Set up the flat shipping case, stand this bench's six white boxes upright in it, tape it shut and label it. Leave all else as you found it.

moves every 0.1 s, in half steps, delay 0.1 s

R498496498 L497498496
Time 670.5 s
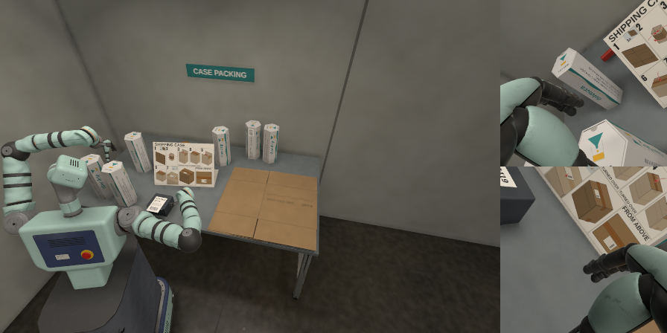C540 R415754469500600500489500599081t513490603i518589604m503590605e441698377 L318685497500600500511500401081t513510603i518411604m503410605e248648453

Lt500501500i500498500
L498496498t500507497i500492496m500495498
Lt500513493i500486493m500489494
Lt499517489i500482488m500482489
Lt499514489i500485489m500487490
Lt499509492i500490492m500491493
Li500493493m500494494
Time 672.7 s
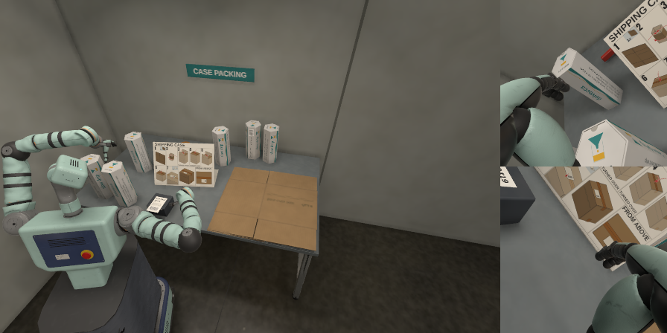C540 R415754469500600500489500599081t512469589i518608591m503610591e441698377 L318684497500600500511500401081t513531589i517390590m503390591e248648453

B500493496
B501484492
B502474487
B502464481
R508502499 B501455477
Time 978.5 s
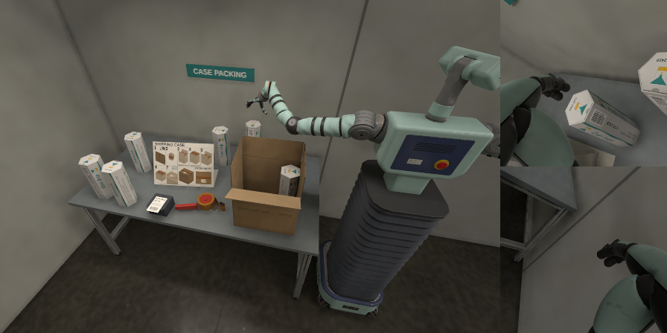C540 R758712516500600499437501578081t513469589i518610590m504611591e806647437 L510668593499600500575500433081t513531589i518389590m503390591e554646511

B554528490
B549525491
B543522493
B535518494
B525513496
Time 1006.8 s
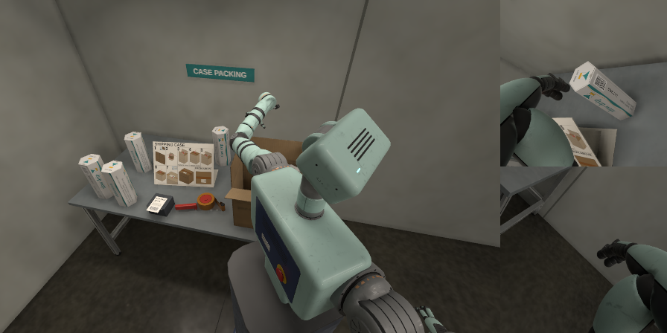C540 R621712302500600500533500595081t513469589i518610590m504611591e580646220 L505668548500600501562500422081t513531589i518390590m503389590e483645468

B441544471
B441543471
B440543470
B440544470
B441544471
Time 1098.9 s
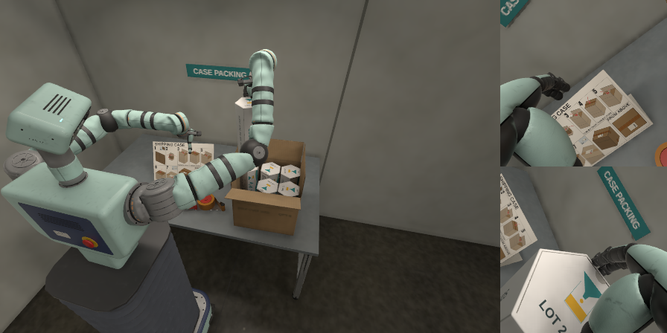C540 R499600469500600500471500596081t513483599i518598599m504594603e501610400 L431657478503600502504502400081t513532589i518390590m504389590e356614460

Rt501526506m500485502
hold
hold
hold
hold
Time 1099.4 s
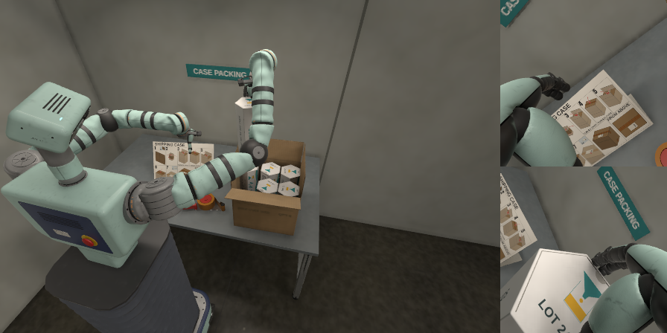C540 R501600468500600500471500596081t514482600i518598599m504594603e501610399 L432657477502600502504502400081t513532589i518390590m504389590e356614460

Rt499526505
hold
R484492515500498500500
R477492529500496500500
R482494522
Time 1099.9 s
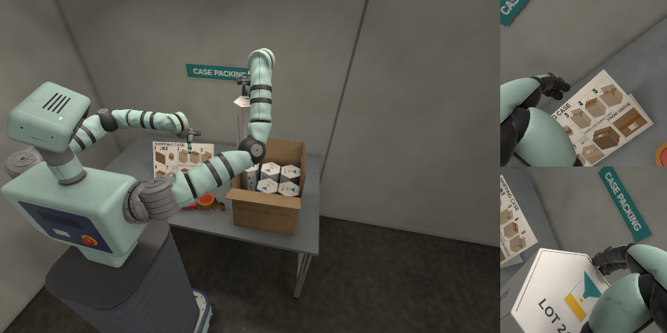C540 R498600472500600500469500595081t514483600i518598599m504594603e499609403 L432657478502600502504502400081t513532589i518390590m504389590e356614460

R489494506t498525506
hold
hold
hold
hold
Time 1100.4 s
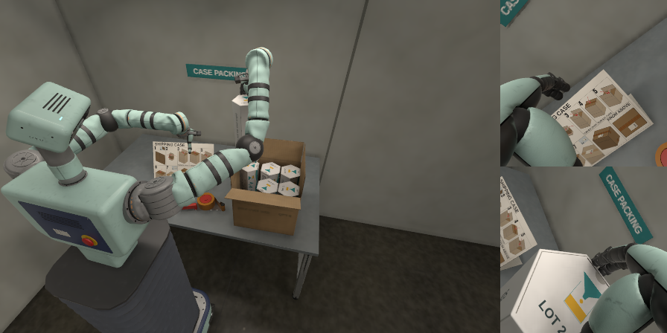C540 R497600474500600500469500595081t513481599i518597600m504594603e498609404 L432657478502600502504502400081t513532589i518390590m504389590e356614460

hold
R497492496
hold
hold
R495538497502496502500
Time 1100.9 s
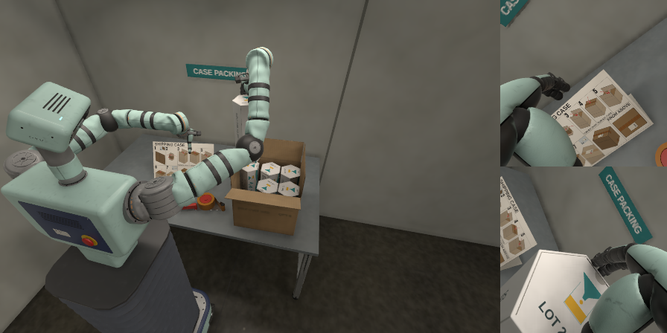C540 R497599474500600500469500595081t512481599i518597600m504593604e498609404 L432657478502600502504502400081t513532589i518390590m504389590e356614460

R495580497503492504500
R489594498e514586487 Le504504499
R482592501
R476590502500498500500
R474588501
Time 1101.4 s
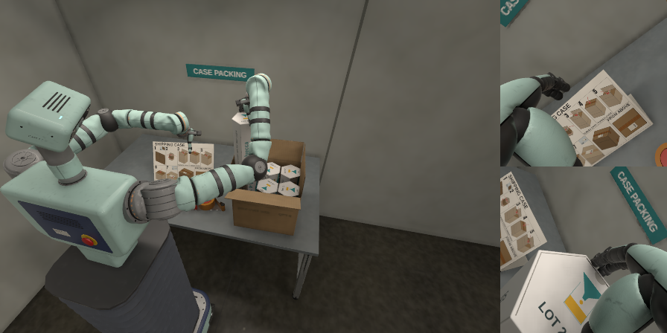C540 R494625474498600502465498594081t512481599i518597600m504593604e502631399 L432657478502600502504502400081t513532589i518390590m504389590e356614460

R482582499
R491578498e490566492
R497578496t501527506m500487501
R497580496
R497582496
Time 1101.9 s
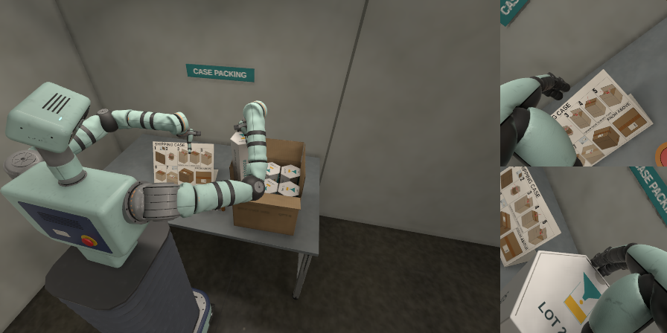C540 R493650474498600502465498594081t513481599i518597600m504593603e500649394 L432657478502600502504502400081t513532589i518390590m504389590e356614460

R495590495
R495592495e474566482
R495592495
R495592493
R495592493
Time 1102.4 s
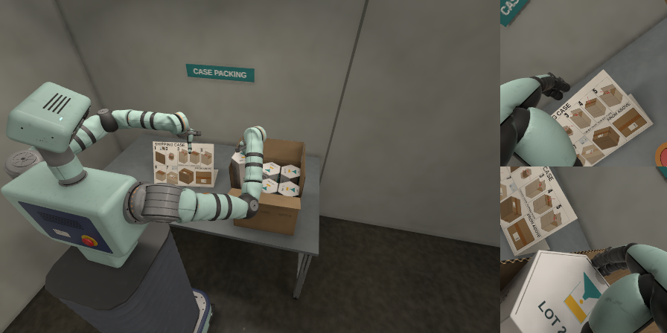C540 R492677474498600501465498594081t513482599i518597600m503593603e494666388 L432657478502600502504502400081t513532589i518390590m504389590e356614460

R495592495
R495590497e465546488
R495584497e464542492
R493578497
R494572499t502525506i499484505m501485502
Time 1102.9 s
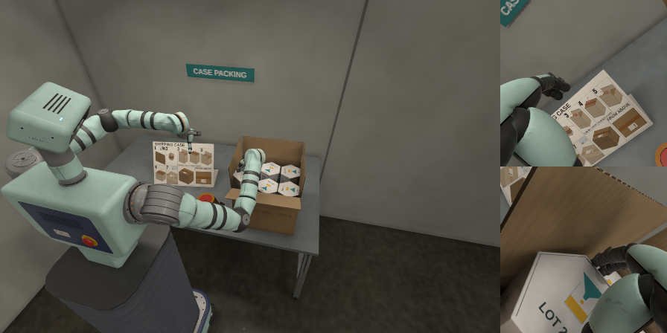C540 R493703473498600501465498594081t511482599i517597600m503594603e485678384 L432657478502600502504502400081t513532589i518390590m504389590e356614460

R494564499
R494546499
R494526499
R494508499
hold
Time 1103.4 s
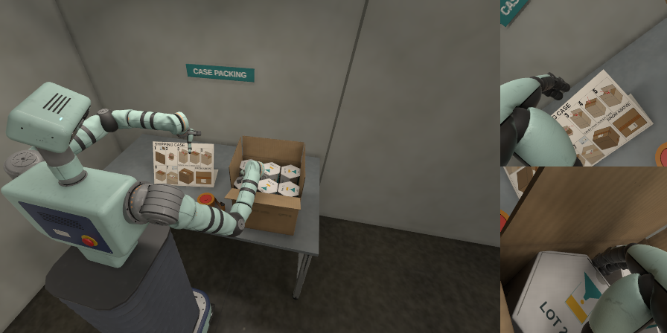C540 R493715473498600501465498594081t512482599i517597599m503594603e482681383 L432657478502600502504502400081t513532589i518390590m504389590e356614460

R494498499
hold
R494500499t505520506i499488504m500489502 L494496499500502500500
Rt501506503i500496502m500496501 L476494502503514495500
Rt501500500i500501500m500501500 L458490506509526492500
Rt499500499i500501499m500501499 L449490510510532490500
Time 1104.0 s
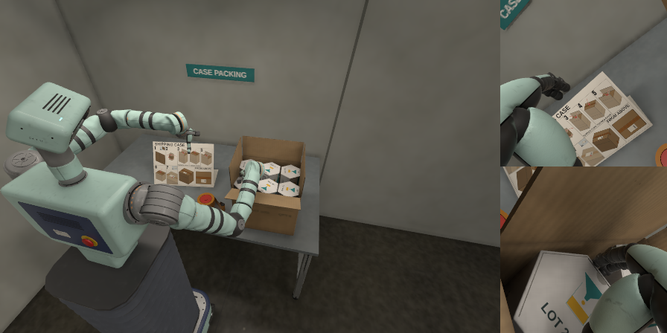C540 R493715473498600502465498594081t511480598i516598599m503594603e482681383 L429656478505600504496504400081t513532589i518390590m504389590e348616463

Rt501499500i500501499m501502499 L449490510508532490500
Rt502498499i501501498m501502498 L450490507509532492500
R496490499t503496497i501505496m501507495 L452490507509532492500
R500450498t500492492i502511491m500512490 L454490506508532490500
R502408500t500491491m500511491 L454490506508532490500
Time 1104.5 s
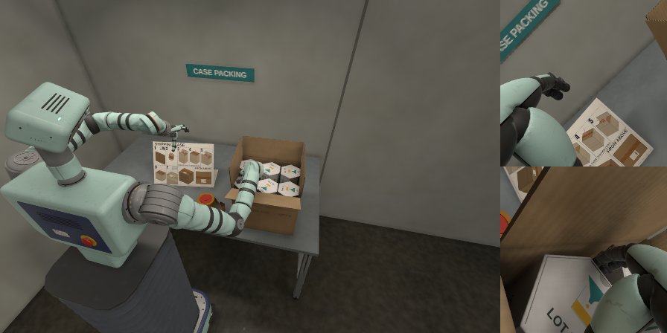C540 R492714473498600501465498594081t512476596i517603595m503600599e483680383 L416654481516598510467515407081t513532589i518390590m504389590e325623468

R504392499t501494494i501506495m500509493e530464517 L452490507508532490500
R508390499i500501499e530460521 L451492509508532490500
R508390501 L451492509508532490500
R509392502 L450492507508532490500
R509392502 L451490509510532490500
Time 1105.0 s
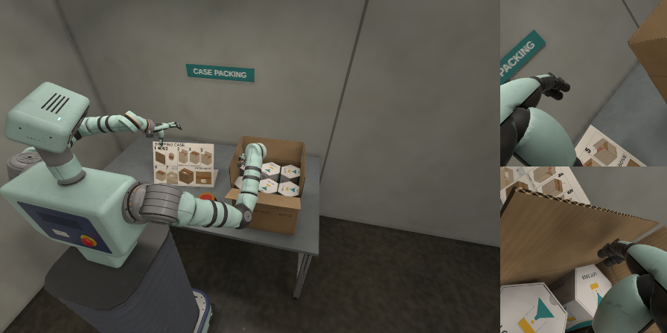C540 R494685473498600501465498594081t513469589i518610589m503611591e492669387 L404652484528595512442527423081t513532589i518390590m504389590e302630464

R506394501 L453490509511532492500
R498406502503496504500e519450525 L452490507509532492500
R489420506505492505500e507464527 L452492507508532490500
R474438511510488508500 L453492509508532490500
R460456516514484510500 L453492511508534490500
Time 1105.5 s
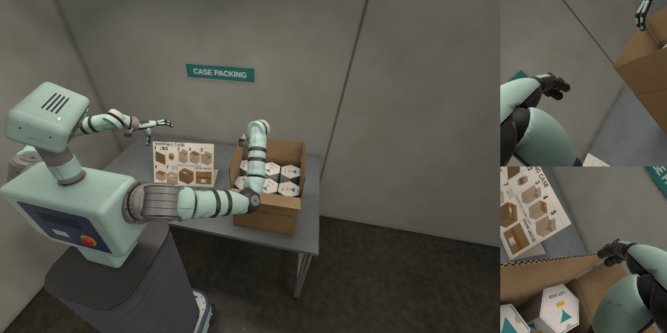C540 R494660475496600504461494592081t513469589i518610589m503611591e497657393 L392650486539591510424539447081t513532589i518390590m504389590e283631456

R449476522517480513500 L453490511508534490500
R440490525519478515500 L453490511508532490500
R436494526521476514500 L455492510508532490500
R433496525521474516500e458532528 L455490510510532490500
R433498525521474516500 L455490508511532492500
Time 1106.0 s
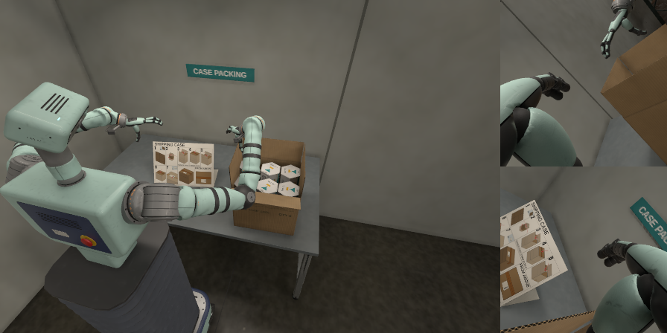C540 R478656483481596519445474579081t513469589i518610589m503611591e490662400 L380647490550587504416549476081t513532589i518390590m504389590e274634449

R434498527521474516500 L455492508509534492500
R434496527521476516500 L457492508508534490500
R434496527521476516500 L459492508508532490500
R434498527521474516500 L476494502507520495500
R439498524521476514500 L493498497502508500500
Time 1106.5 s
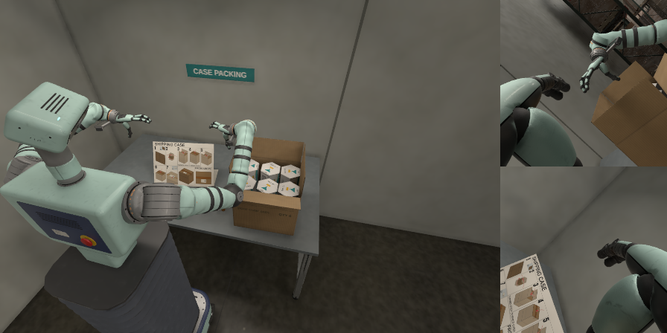C540 R459655491460587530434450557081t513469589i518610589m503611591e478667408 L368645493558582496419558505081t513532589i518390590m504389590e275642448

R464498513514486508500
R490496500505496503500e483502509
R501496496
hold
hold
